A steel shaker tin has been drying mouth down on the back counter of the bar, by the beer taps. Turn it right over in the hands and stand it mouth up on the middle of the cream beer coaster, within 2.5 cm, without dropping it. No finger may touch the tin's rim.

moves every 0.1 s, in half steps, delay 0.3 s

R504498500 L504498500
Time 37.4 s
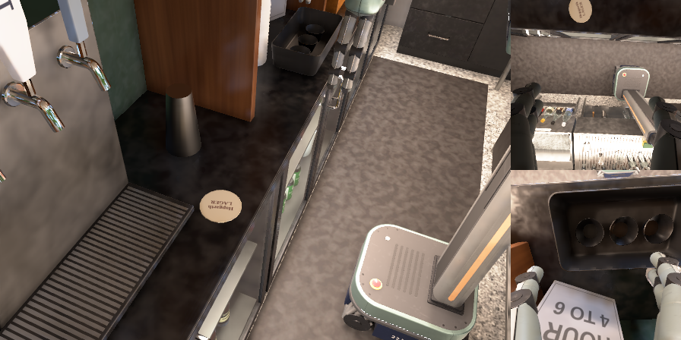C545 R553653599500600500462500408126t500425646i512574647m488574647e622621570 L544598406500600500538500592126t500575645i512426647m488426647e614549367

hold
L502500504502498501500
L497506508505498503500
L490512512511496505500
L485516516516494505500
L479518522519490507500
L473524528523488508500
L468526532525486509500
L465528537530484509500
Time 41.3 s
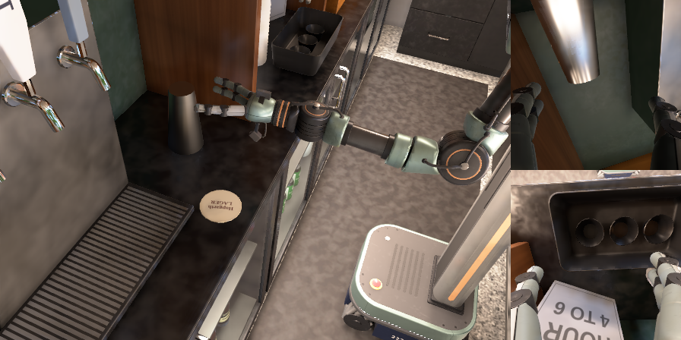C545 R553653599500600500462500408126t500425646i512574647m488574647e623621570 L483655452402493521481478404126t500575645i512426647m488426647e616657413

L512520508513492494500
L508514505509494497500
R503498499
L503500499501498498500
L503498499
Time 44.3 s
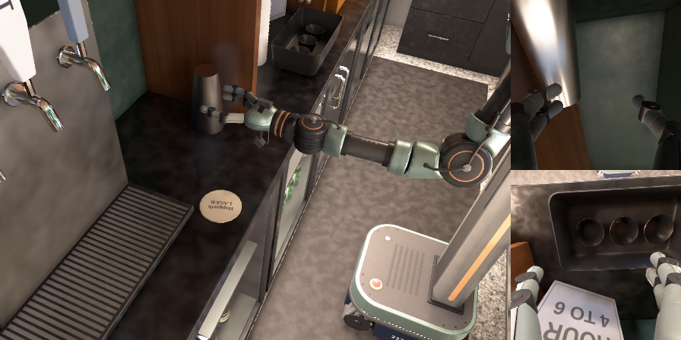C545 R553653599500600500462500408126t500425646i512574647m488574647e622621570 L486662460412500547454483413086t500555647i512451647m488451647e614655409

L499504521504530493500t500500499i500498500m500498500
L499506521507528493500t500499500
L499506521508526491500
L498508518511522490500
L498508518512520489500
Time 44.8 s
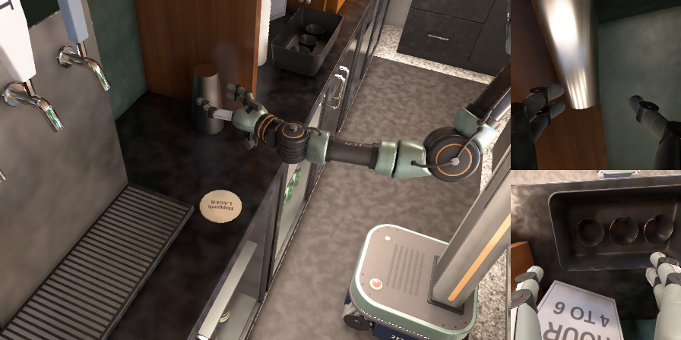C545 R553653599500600500462500408126t500425646i512574647m488574647e622621570 L485663465429503570430484430079t500549645i512453647m488453647e605650409

L499508516512516489500
L500506514511512490500
L502504508506508494500
hold
hold
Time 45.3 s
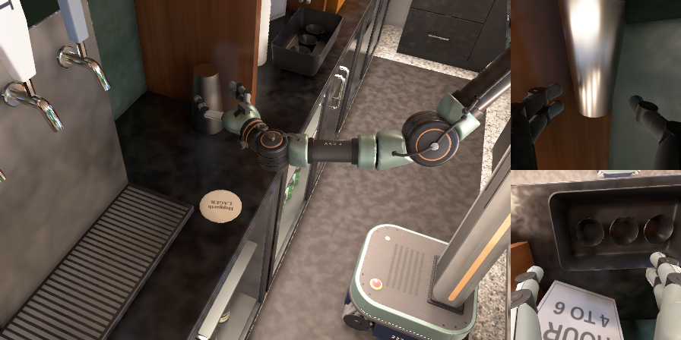C545 R553653599500600500462500408126t500425646i512574647m488574647e623621570 L484666470444500583417497444080t500549645i512452647m488452647e595646415

hold
hold
L496498514
L487498527
L481496538500498500500
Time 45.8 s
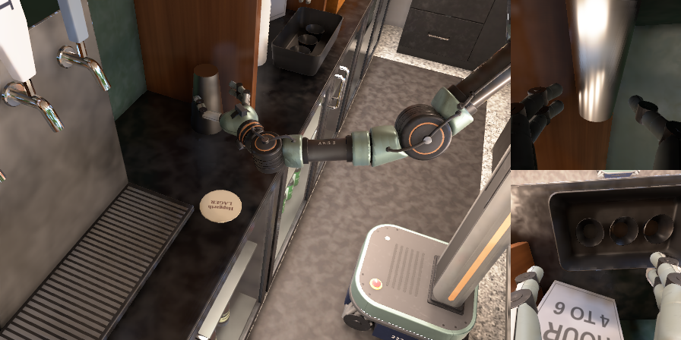C545 R553653599500600500462500408126t500425646i512574647m488574647e623621570 L484667471447499585415500447080t500549645i512452647m488452647e592644417

L482496536
L486496529
L491496521
L498496511
hold
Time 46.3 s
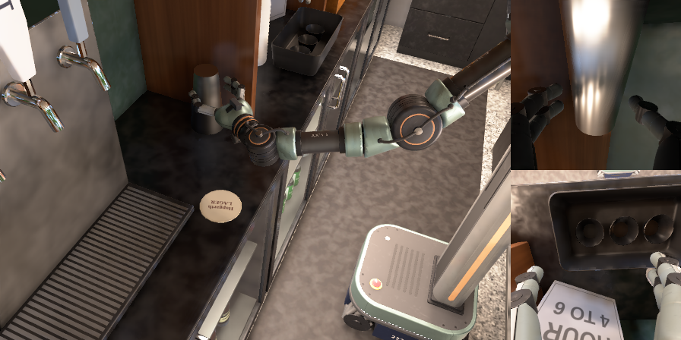C545 R553653599500600500462500408126t500425646i512574647m488574647e623621570 L480667477446500584416500446080t500549645i512452647m488452647e588642423

hold
Lt500496500i500504500m500504500
Lt500488500i500512500m500512500
hold
Lt500491500i500512500m500512500
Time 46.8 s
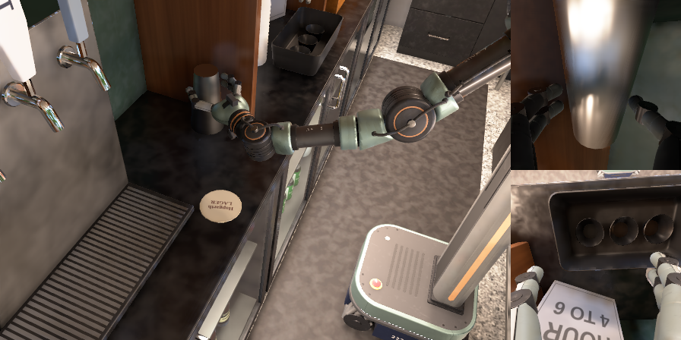C545 R553653599500600500462500408126t500425646i512574647m488574647e623621570 L479667480446500584416500446080t500549645i512452647m488452647e586640425

Lt500503500m500512500
Lt500500499i500501500m500501500
Lt500488498i500506499m500505499
Lt500475496i500512498m500510498
Lt500469493i500519496m500517496
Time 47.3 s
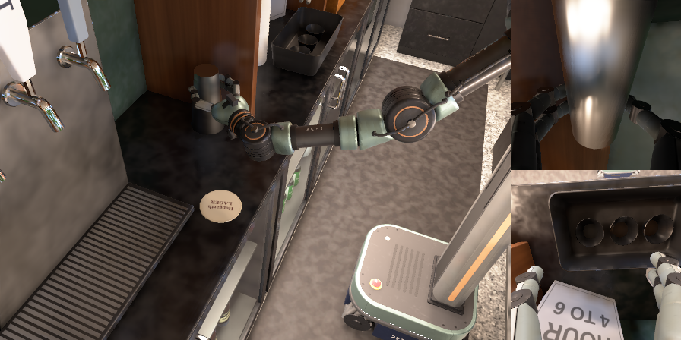C545 R553653599500600500462500408126t500425646i512574647m488574647e623621570 L479667480446500584416500446061t500542646i512462647m488464647e586640425

Lt500472493m500519496
Lt500471492i500522495m500521495
Lt500472493
hold
hold
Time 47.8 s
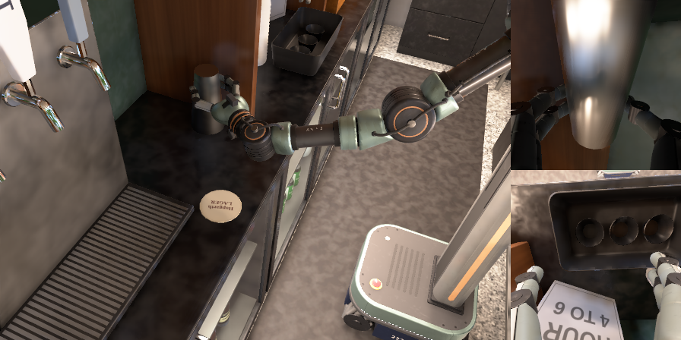C545 R553653599500600500462500408126t500425646i512574647m488574647e623621570 L479667480446500584416500446058t500539645i512463647m488464647e586640425

L506492499
L506486494499498502500
L506482483499494502500
L509484470500490500500
L514486456500486500500
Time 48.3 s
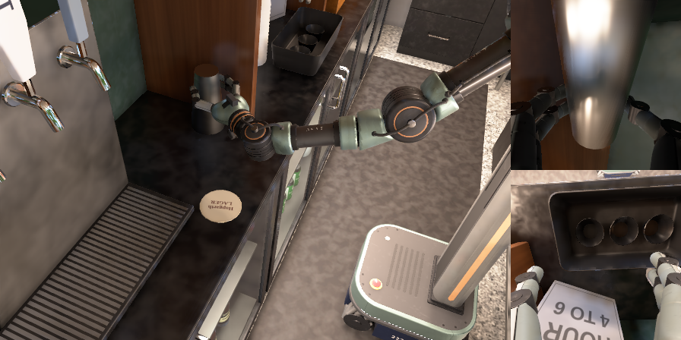C545 R553653599500600500462500408126t500425646i512574647m488574647e623621570 L479667480446500584416500446058t500539645i512463647m488465647e586640425

L516490449500484500500
L517494447500482500500
L516496449500482500500
L514500456502484501500
L510504462502488501500
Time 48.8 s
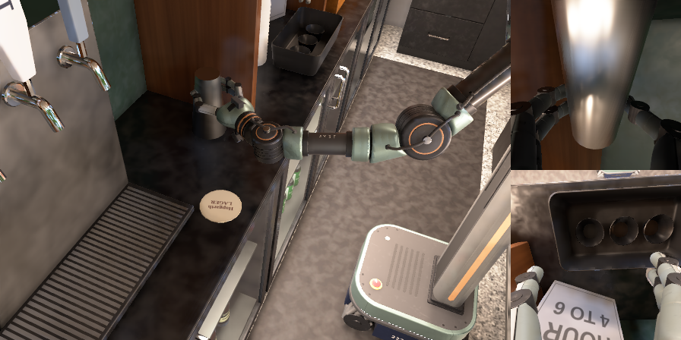C545 R553653599500600500462500408126t500425646i512574647m488574647e623621570 L480664471438500579421500438058t500539645i512463647m488465647e594646417

L509506475499492502500
L507506485499494502500
L505506496
L503504499
hold
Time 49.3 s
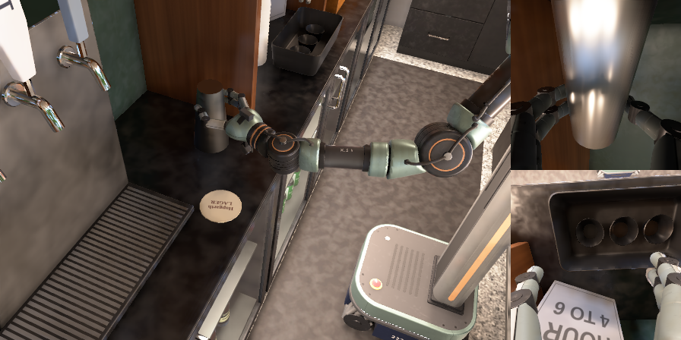C545 R553653599500600500462500408126t500425646i512574647m488574647e623621570 L483665460429500571429500429058t500539645i512463647m488465647e602648409

L504498500
hold
hold
Lt500478495i500517497m500516497
Lt500493499i500506499m500505499
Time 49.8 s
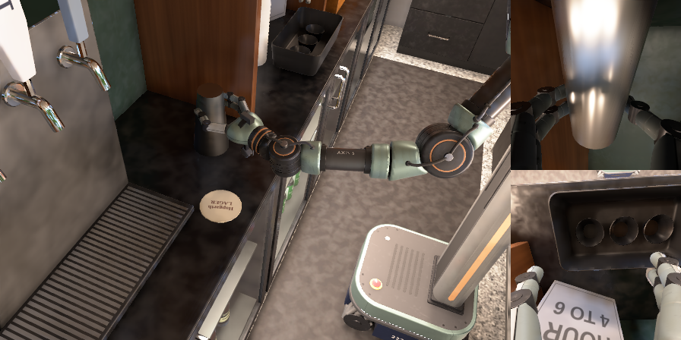C545 R553653599500600500462500408126t500425646i512574647m488574647e623621570 L483667459428500570430500428058t500539645i512463647m488465647e602649409

Lt500501500i500499500m500499500
Lt500502500i500498500m500498500
Lt500503500i500497500m500497500
Lt500503500i500496500m500496500
Lt500508500i500492500m500490500
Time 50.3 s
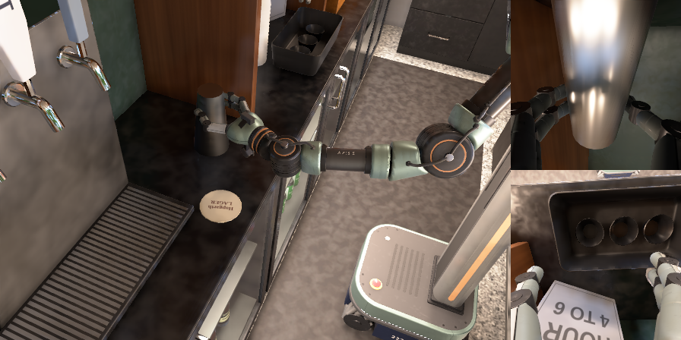C545 R553653599500600500462500408126t500425646i512574647m488574647e623621570 L483667459428500570430500428060t500540645i512462647m488464647e602649409

Lt500506500
Lt500504500m500494500
Li500498500
L501498503t500503500i500496500m500496500
L491506513t500505500i500495500m500494500
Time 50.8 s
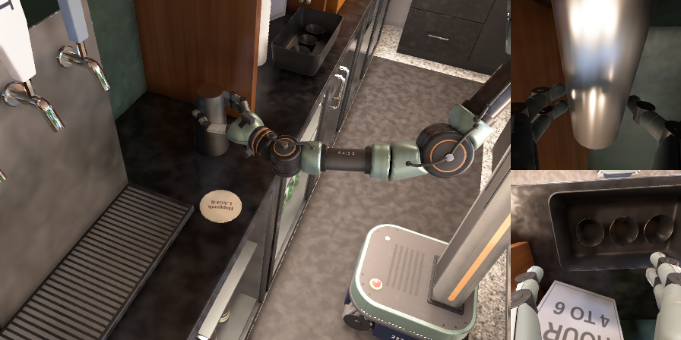C545 R553653599500600500462500408126t500425646i512574647m488574647e623621570 L483667459428500570430500428075t500548645i512455647m488456647e602649409

L480514523i500495500
L473518530
L473518530t500493500i500504500m500504500
L478514526499502497500t500485500i500512500m500512500
L485510519
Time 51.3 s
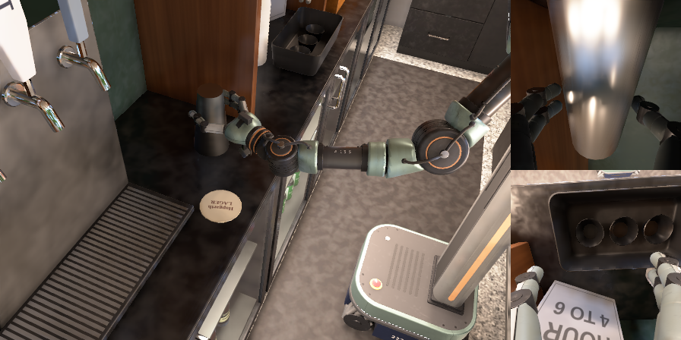C545 R553653599500600500462500408126t500425646i512574647m488574647e623621570 L481668461428500570430500428086t500552645i512449647m488449647e600648412

L494504510500500500500t500492500i500512500m500512500
Li500512500m500512500
Lt500497500i500512500m500512500
Lt500489500i500512500m500512500
Lt500488500i500512500m500512500
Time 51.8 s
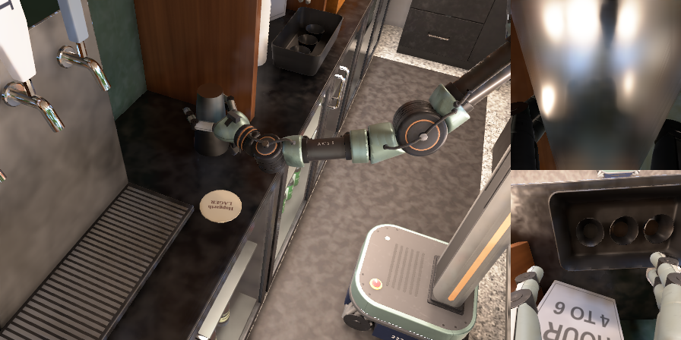C545 R553653599500600500462500408126t500425646i512574647m488574647e623621570 L475673467429500570430500429062t500539645i512460647m488460647e592645421

Lt500488500i500513500m500513500
Lt500499500i500509500m500509500
Lt500495498i500503498m500503498
Lt500485495i500508496m500507496
Lt500474490i500514494m500513494
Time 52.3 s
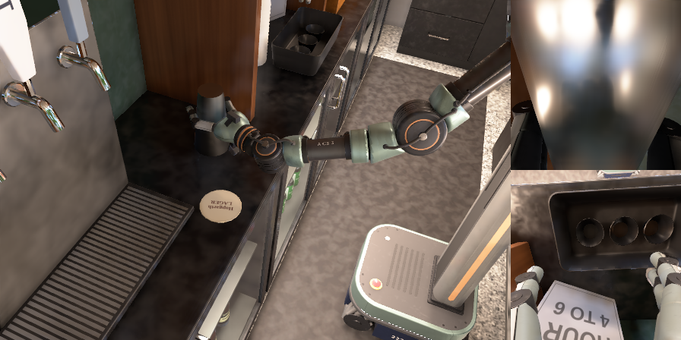C545 R553653599500600500462500408126t500425646i512574647m488574647e623621570 L475673467429500570430500429034t500528646i512477647m488477647e592645421

Lt500478492i500514495m500513495
Lt500479492i500518494m500514495
Lt500481493i500517495m500513496
Li500515496m500512497
Lm500511497
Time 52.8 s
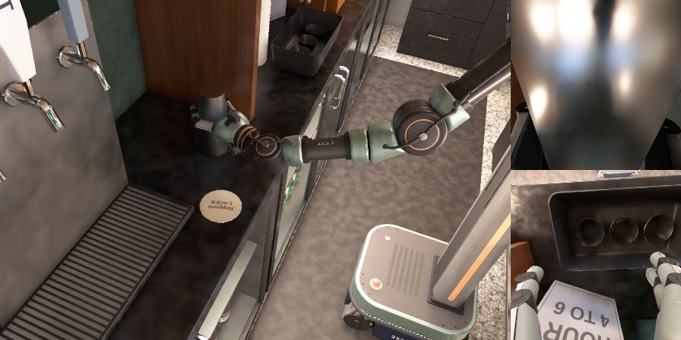C545 R553653599500600500462500408126t500425646i512574647m488574647e623621570 L475673467429500570430500429018t500520642i512483644m488486643e592645421

hold
hold
hold
hold
L506496502
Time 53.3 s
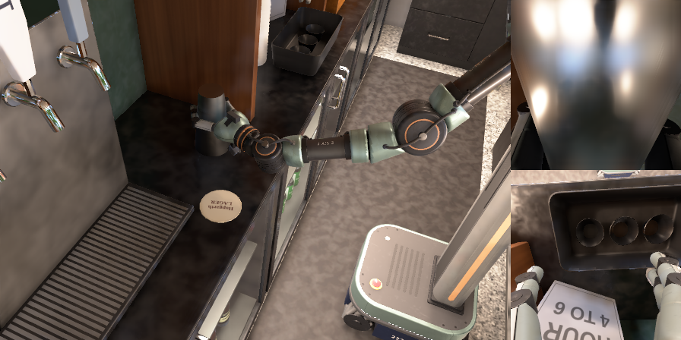C545 R553653599500600500462500408126t500425646i512574647m488574647e623621570 L475673467429500570430500429017t500520643i512484643m488487643e592645421

hold
hold
hold
L503484495
L504472486501500498500
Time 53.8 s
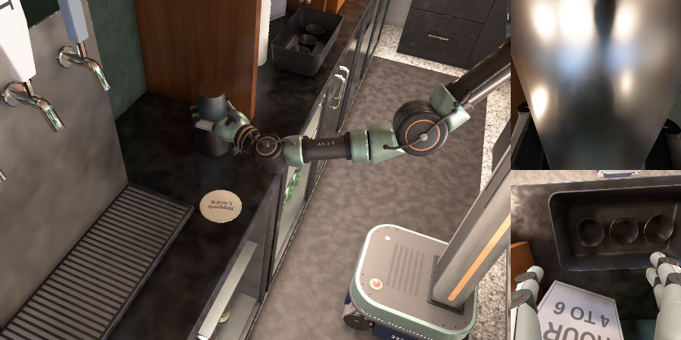C545 R553653599500600500462500408126t500425646i512574647m488574647e623621570 L475673467429500570430500429017t500520643i512484643m488487643e592645421

L506460468506496494500
L510458452513492487500
L512458437521488482500
L512464429526486478500
L512478429528484478500
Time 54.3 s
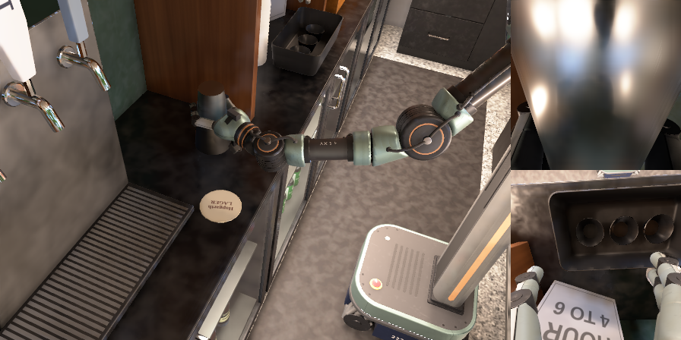C545 R553653600500600500462500408126t500425646i512574647m488574647e623621570 L475669464428501570430503428017t500520643i512484643m488487643e594646417

L509486430530482476500
L510494440531482477500i500513497m500512496
L510494452534484477500
L507496474546490470500
L505496492562496459500
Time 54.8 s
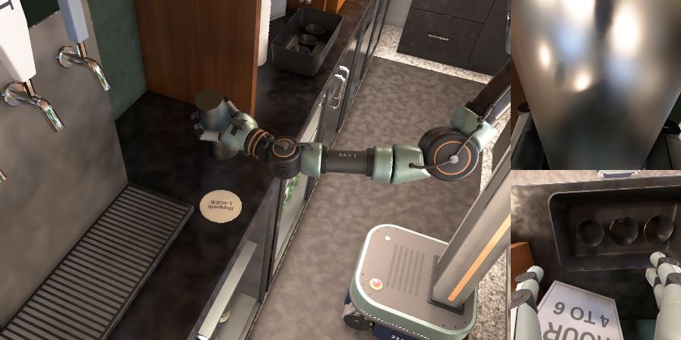C545 R553653599500600500462500408126t500425646i512574647m488574647e623621570 L477662447420500560443531424017t500520643i512484643m488487643e602646403

L503496499580500449500
L503496502592500442500
L503496502598500437500
L503496502598500437500
L504496500598500437500
